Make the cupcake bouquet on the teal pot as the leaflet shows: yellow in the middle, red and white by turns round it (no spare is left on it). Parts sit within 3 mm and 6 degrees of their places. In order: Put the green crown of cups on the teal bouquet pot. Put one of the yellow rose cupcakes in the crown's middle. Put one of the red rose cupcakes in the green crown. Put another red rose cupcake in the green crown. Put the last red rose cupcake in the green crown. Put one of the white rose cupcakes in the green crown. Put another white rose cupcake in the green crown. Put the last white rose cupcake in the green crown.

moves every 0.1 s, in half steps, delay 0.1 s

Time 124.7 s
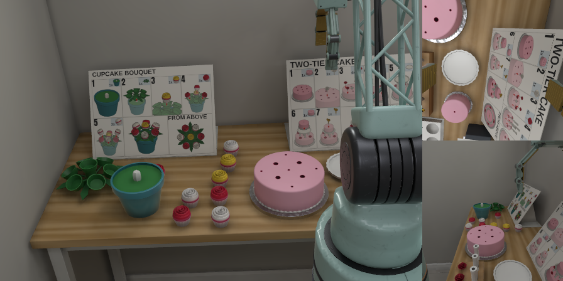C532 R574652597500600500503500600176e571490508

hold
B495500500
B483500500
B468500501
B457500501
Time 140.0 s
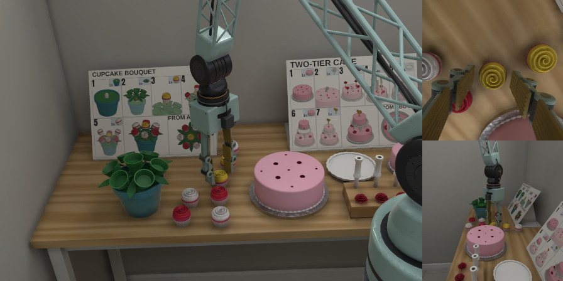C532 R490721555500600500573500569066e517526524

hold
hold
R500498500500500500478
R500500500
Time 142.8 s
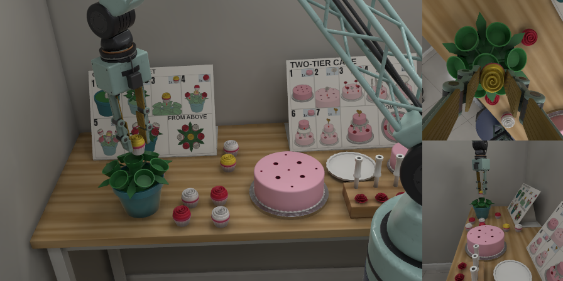C532 R434676536502600500573498569044e506511489

hold
R500500500
hold
R500502500
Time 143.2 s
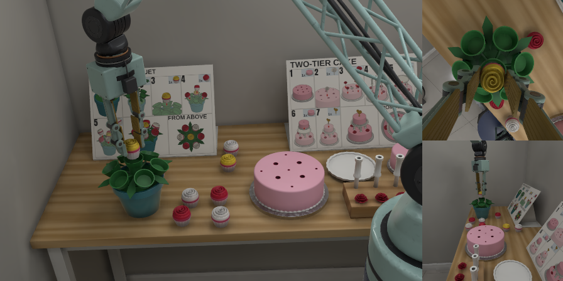C532 R432678535501600500573499569044e505513490

R500510500
R502518500
R500524502
R500522500500500502500
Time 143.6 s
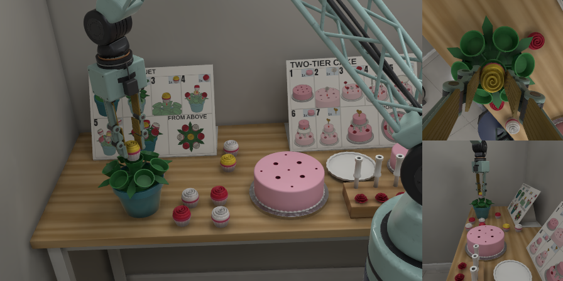C532 R432680535500600500573500569044e504513490

R500516500
R500510500
hold
R500502500500500500515
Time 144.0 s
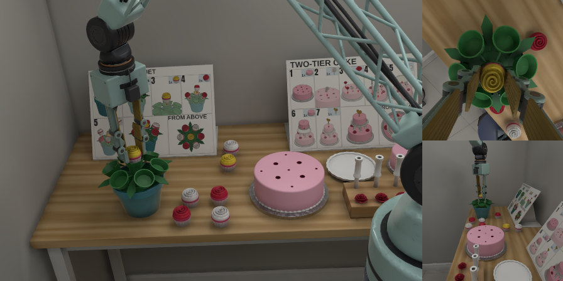C532 R432684535500600500573500569044e503515491

hold
hold
hold
hold
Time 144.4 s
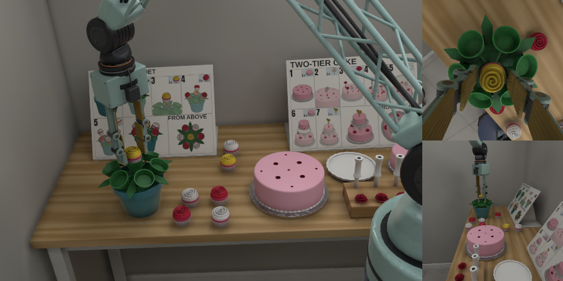C532 R432684536500600500573500569060e503515491

hold
R500472500
R500446498
R507440495
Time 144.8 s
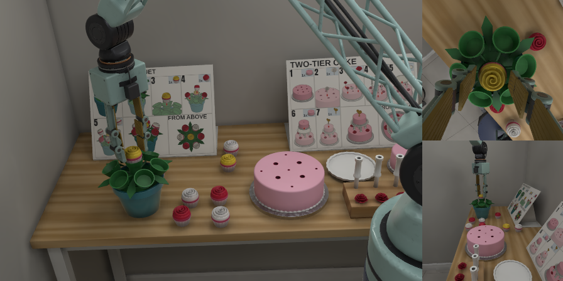C532 R432680536500600500573500569059e504514491

R517456491500502498507
R542480474500506498500
R563500456500510500500
R576516448500512500500
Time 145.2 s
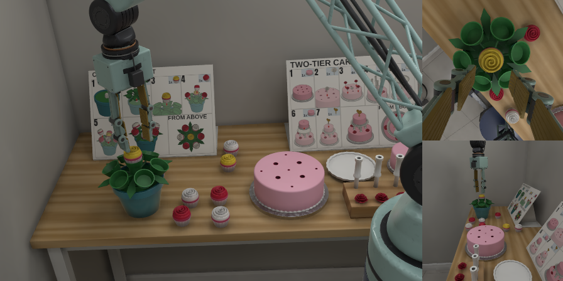C532 R439672531499600500575500566066e510507486

R580526447498512498500
R571538453497512496500
R560556461497512496500
R545576470497512496500
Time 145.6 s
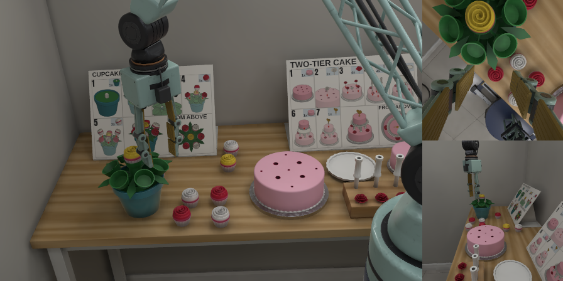C532 R455680520499600501581501559066e517501482

R537588477498512498500
R524596484500512498500
R514594489500512498500
R507574495500510498500
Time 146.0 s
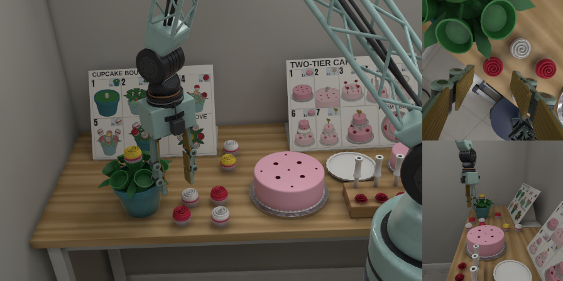C532 R462700516500600500586500551066e509508487

R504550499500506500500
R500524500
hold
hold
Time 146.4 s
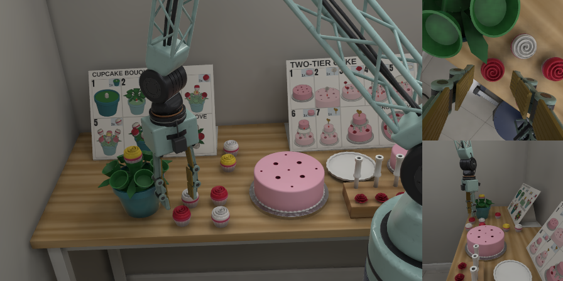C532 R463709516500600500588500548066e501516491

hold
R502520500
R502538500
R500548500
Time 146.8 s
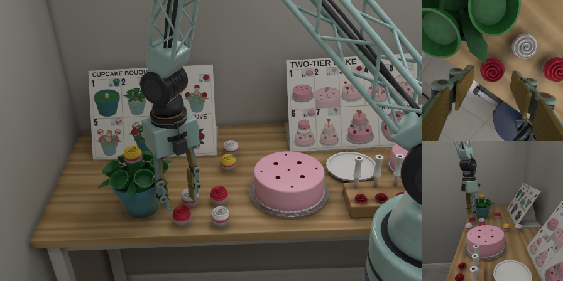C532 R463712515500600500588500548066e501517492

R502544500
R500538500
R500530500
R500516500
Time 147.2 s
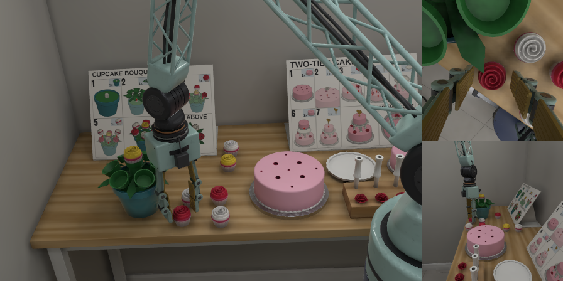C532 R463721515501600500588500548066e495524496

R500504500
hold
R500500500500500500480
hold
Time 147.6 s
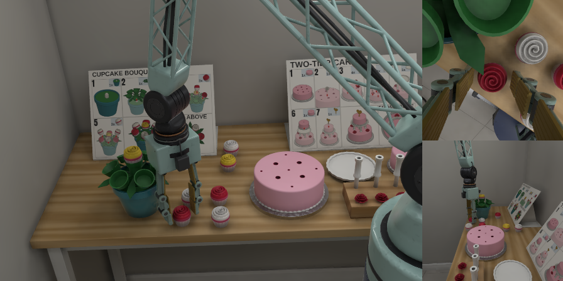C532 R463723515500600500588500548066e493526497

R500502500
hold
hold
hold
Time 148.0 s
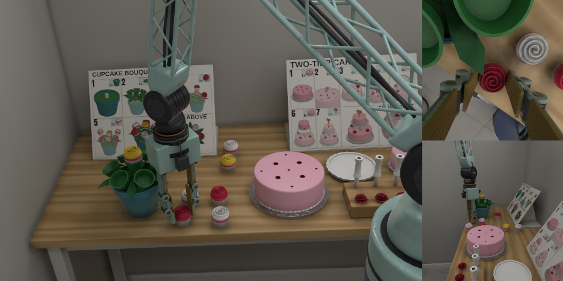C532 R463723516500600500588500548049e493526497

hold
hold
R504472497498500500497
R511440492496498499496
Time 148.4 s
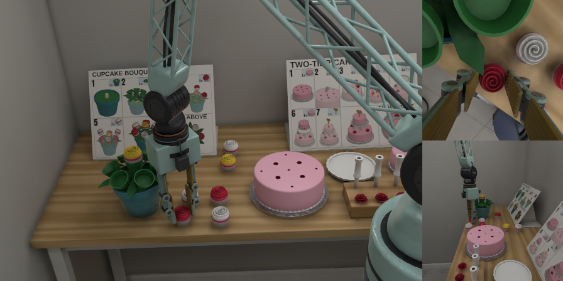C532 R463722515500600500588500548047e493526497

R524416484493494497509
R531410480489494496500
R524402488487494494500
R510398500484492493500
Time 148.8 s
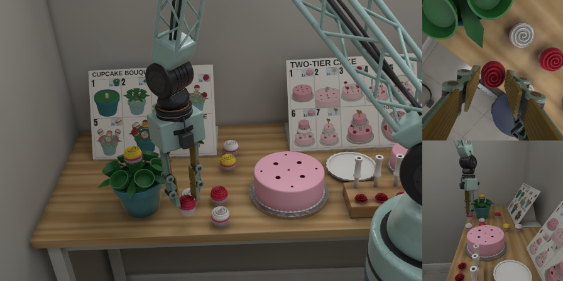C532 R468704512501600495586501551046e505513491

R486406523484492493500
R473430531487494494500
R483470519
R495498505
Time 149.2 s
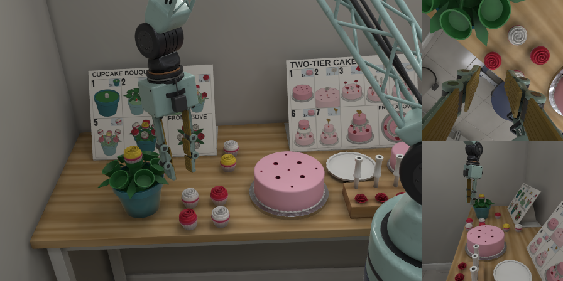C532 R465685516505599486583503555046e516504489

hold
hold
R504522499498508498520
R508544501497518496500
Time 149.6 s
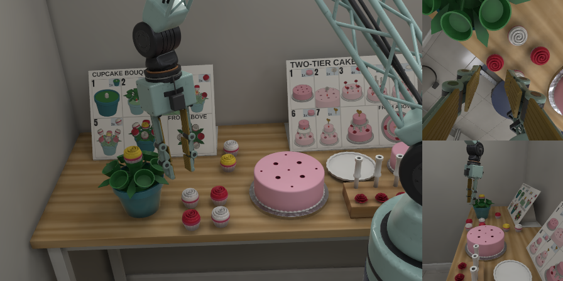C532 R465686516506599486584503554046e515505489

R509558503495524495500
R510558498493528495500
R510560498493528497500
R510560498495528497500
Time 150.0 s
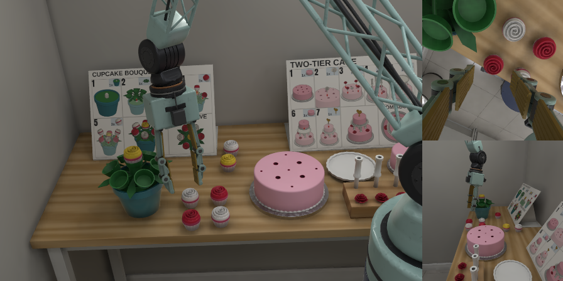C532 R467699516507598480593501537066e509513497

R506548497497522496500
R503536495498514498500
R502518498
R500506500
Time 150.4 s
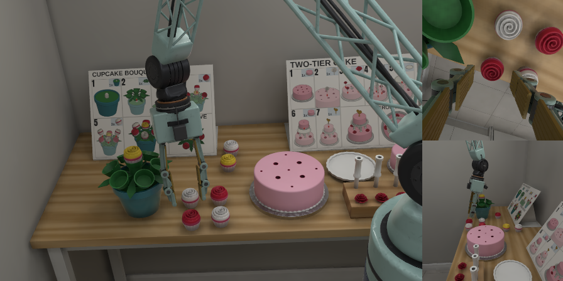C532 R469709515506597476597500523066e504520504

hold
R500500500500500500500
hold
R500504498
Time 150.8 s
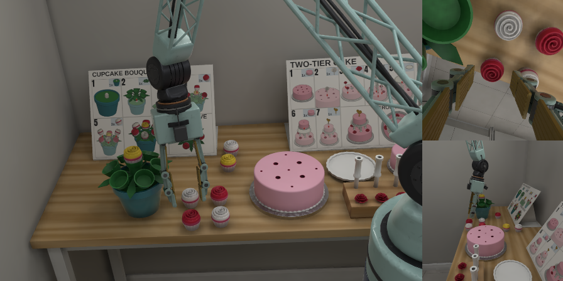C532 R469709515506597476597500523066e504521504

R503526491
R504552487
R504560487
R504550487
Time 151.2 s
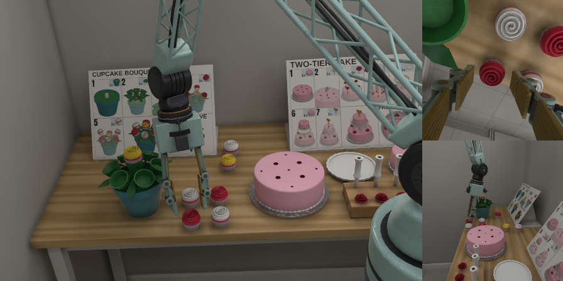C532 R469717514506597476597500524066e501525506

R503528491
hold
hold
R500500500500502500478
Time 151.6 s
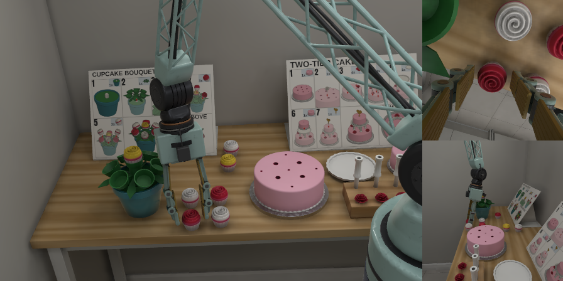C532 R470722512506597476597500524066e497529508

hold
hold
hold
hold
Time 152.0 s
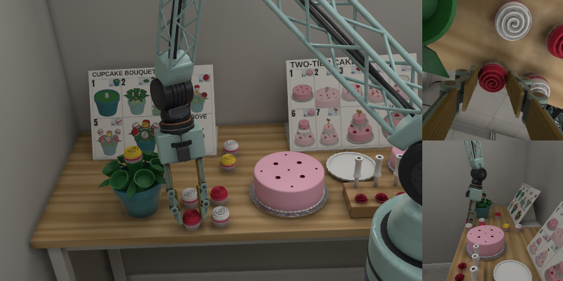C532 R470722512506597476597500523050e497529508

hold
hold
hold
R504472499504502499500
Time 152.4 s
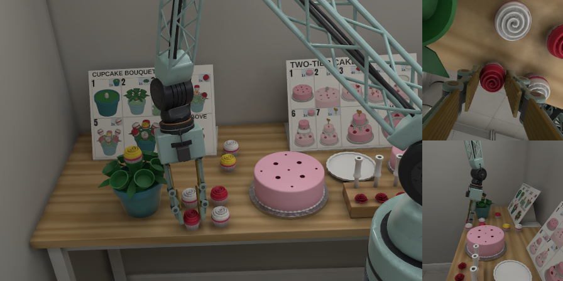C532 R470722512506597476597500523045e497529508

R508440499508506499500
R511416492512512498500
R506412487513516496500
R480410489517518493500
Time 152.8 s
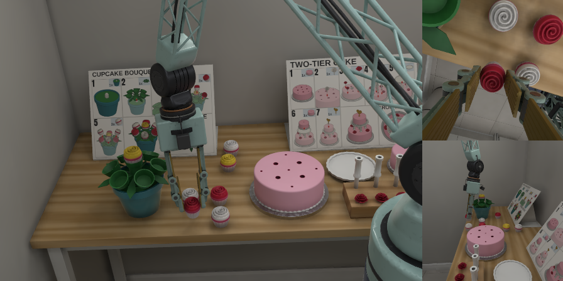C532 R471709511505598482599498516045e504519500

R451410497517520491500
R432416504517520491500
R424422509517518491500
R414432509519518493500
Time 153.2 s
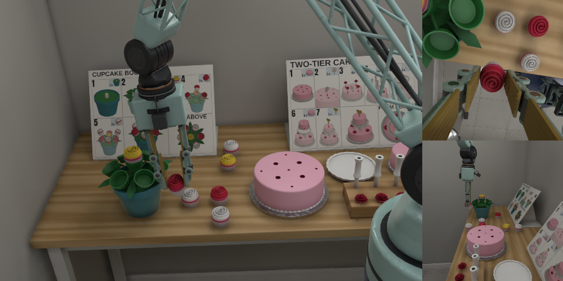C532 R460689511508600494600492500045e510507484

R406444510519520495500
R398464510519520495500
R394486511519520495500
R393508513519518495500
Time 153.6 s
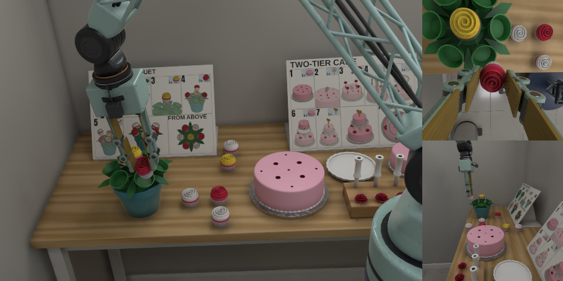C532 R440678513513599506598488483045e504507475

R401522514518516497500
R429532515514512500500
R460532513510508500500
R483520509507504503500
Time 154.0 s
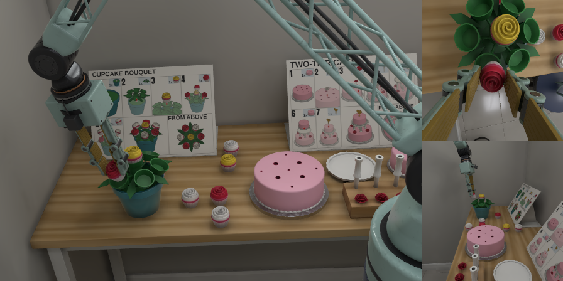C532 R421682516519597515595486471045e489519473

hold
hold
hold
hold
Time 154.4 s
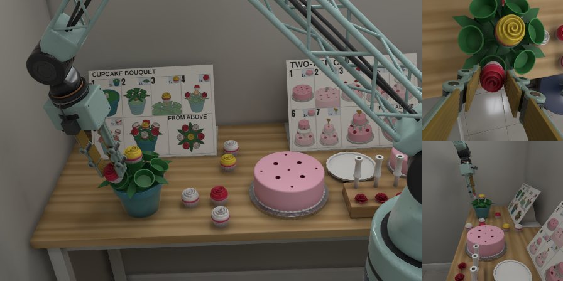C532 R420684516518597517594488469045e486521473

hold
R503508504
R505518507
R506522509
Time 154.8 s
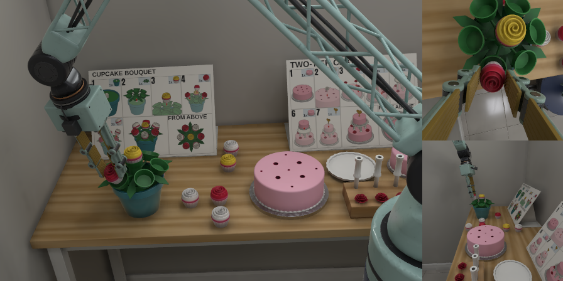C532 R421685517517597517595489470045e486521473

R506520509
R503514506
R503510504
R502504502
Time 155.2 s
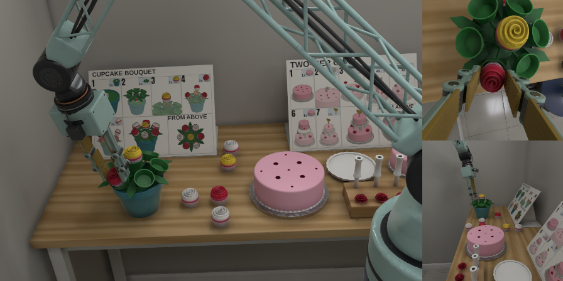C532 R421689518517597516595488470045e485523475

R500502502500500500514
hold
R500500500
hold
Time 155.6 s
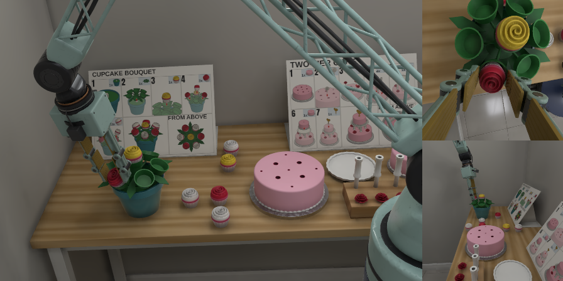C532 R422690519517597516595488470056e485524475

hold
hold
R494474489
R488448480
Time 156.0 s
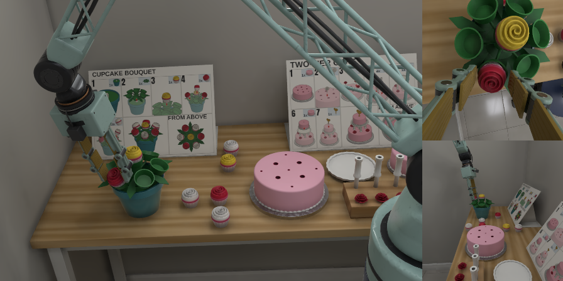C532 R422689519517597516594488469059e485524475

R489440484
R496452501498500500507
R511460537496500503500
R526464568495500505500
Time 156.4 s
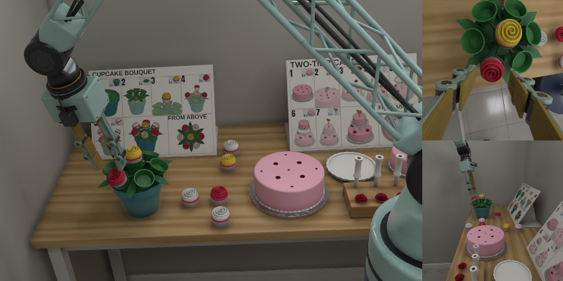C532 R420677517516597516595489470059e489518472

R534470589493500505500
R537478597493500505500
R538494599495500505500
R537512597495500507500
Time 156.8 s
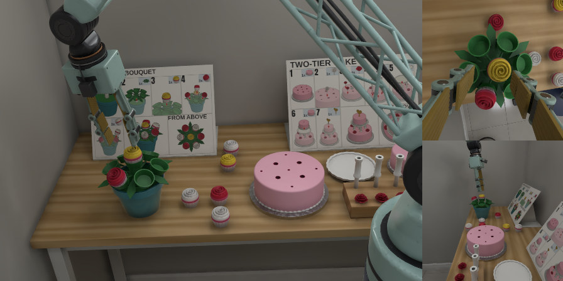C532 R428671537512599511595492471066e498514482

R537532593495500507500
R536544589495500507500
R531556584497500507500
R530564578497500507500
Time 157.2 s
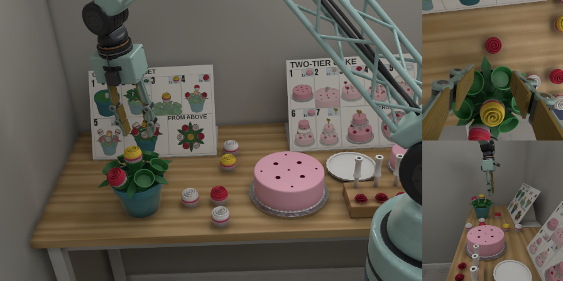C532 R435679557507600506596495471066e503518498

R526574568497500507500
R524580557497500507500
R512582524499498506500
R501580496499498506500
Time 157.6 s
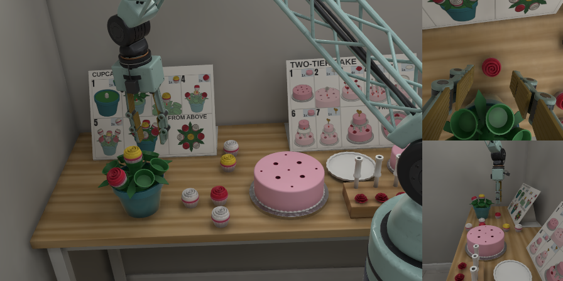C532 R441696571503600501596497471066e503528513

R497566482501500506500
R498548486501500504500
R499524492
R498508498500500502500
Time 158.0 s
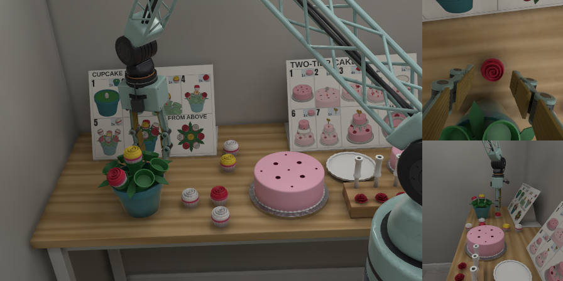C532 R441709569501600500596499472066e499535518

R500498498
hold
R500504500
R502518500
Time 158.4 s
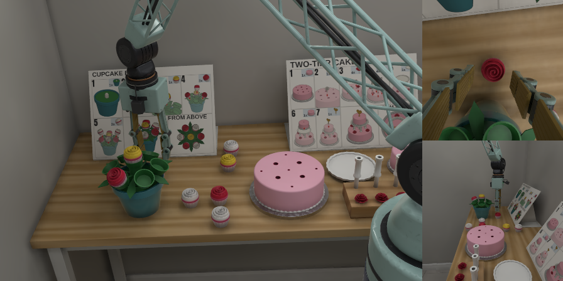C532 R441709569500600500596500472066e499535518

R502536500
R502546500
R502546500
R500540500
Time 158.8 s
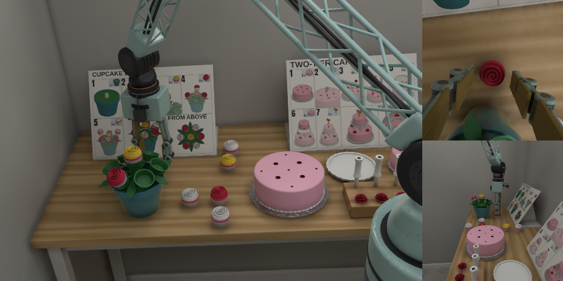C532 R441717569500600500596500472066e497539520

R498532500
R500516498
hold
R500498500
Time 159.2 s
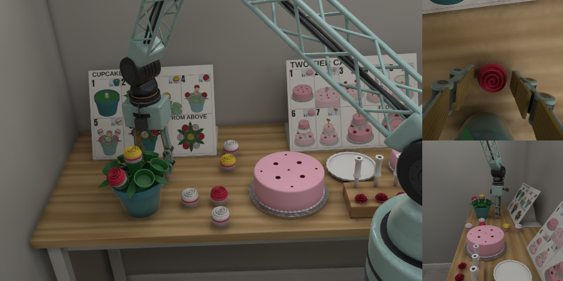C532 R441723569500600500596500472066e494544522

R500500500500500500478
R500502500
hold
hold
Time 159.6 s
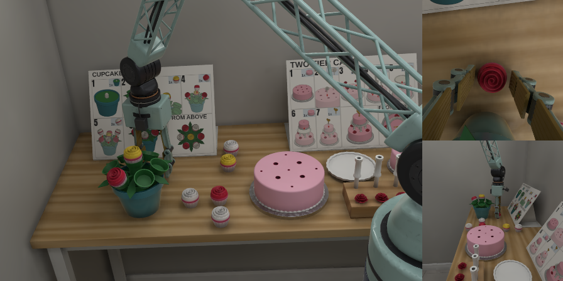C532 R441723568500600500596500472057e494544522

hold
hold
hold
hold
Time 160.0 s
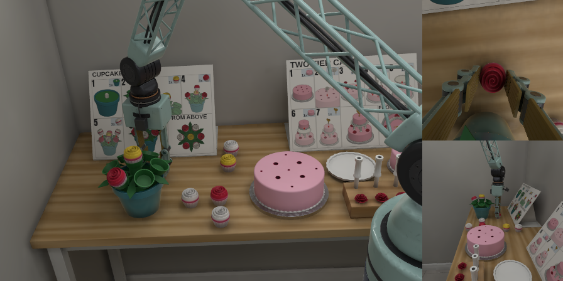C532 R441723568500600500596500472045e494544522

R500476502498498500500
R501446506494492499500
R504420511485484497500
R505412517479478494500
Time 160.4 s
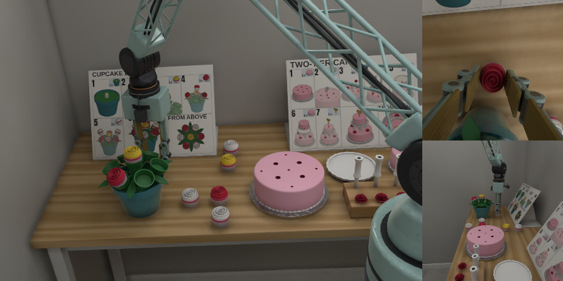C532 R441715569501600497597499476044e496541521

R503408518477476494500
R496406511477476494500
R481412497477476494500
R467420484474478492500
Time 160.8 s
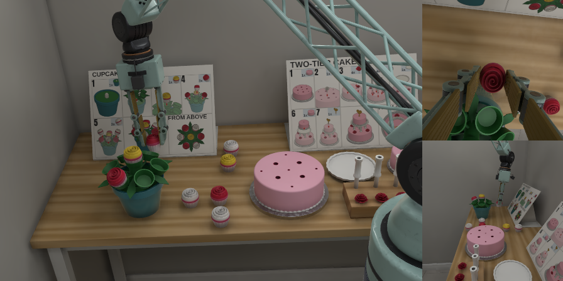C532 R441694572506598482600493495044e502537523

R451436466474476492500
R437456454476476492500
R431482445477476494500
R436506446477478494500
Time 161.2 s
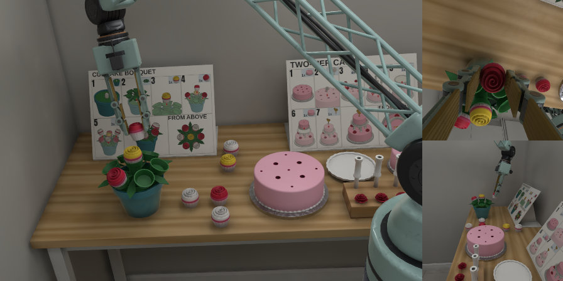C532 R429681564515594469598489514044e496543522

R456524459481484495500
R481528471487492498500
R495518485
hold
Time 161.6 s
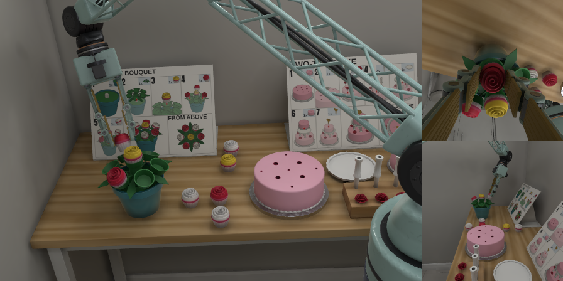C532 R421685556522589461596488526044e485556522

R500500500498500500500
hold
hold
R503510495
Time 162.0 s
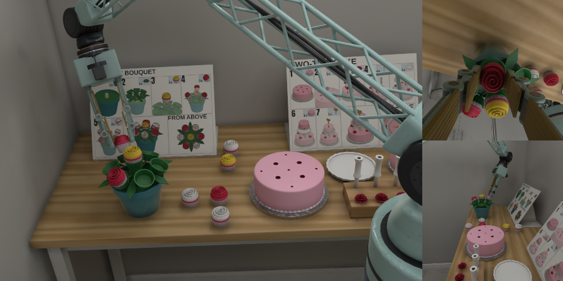C532 R421685556522589460596488526044e485557523

R505518493
R505522491
R505520491
R503514493
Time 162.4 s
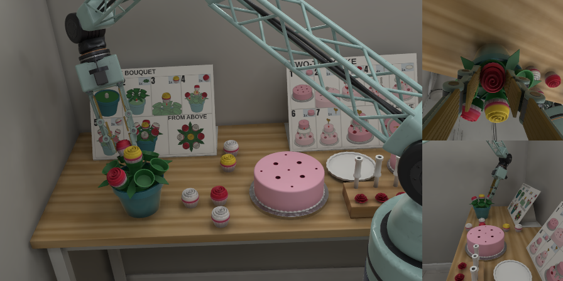C532 R422689554522589460596488526044e484557523

R501508496
R502504498
R502502500500500500514
hold
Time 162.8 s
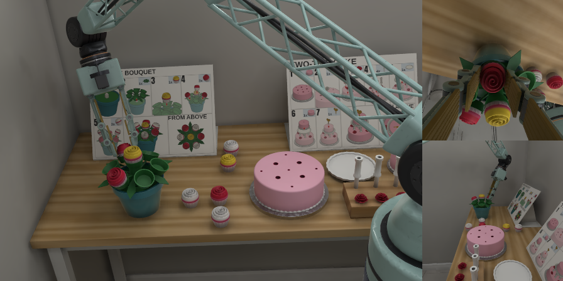C532 R422691553522589460596488526044e484558523

R500500500
hold
hold
hold
R494476511
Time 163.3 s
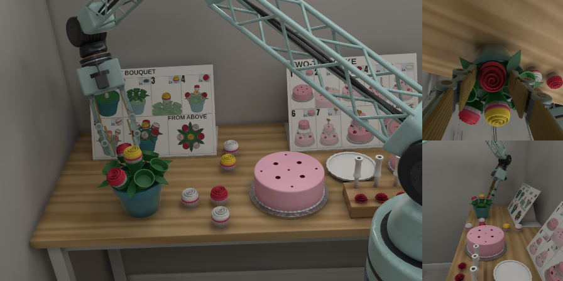C532 R422691553522589460596488526059e484558523

R490450522500500500508
R494436525500496502500
R505438519501490504500
R535450504503484504500
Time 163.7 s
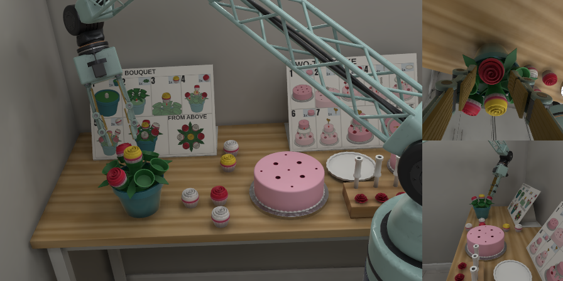C532 R421682557522589461596489527061e486556523

R569466488503480506500
R589480474503476508500
R594492471503474506500
R592508467505474505500
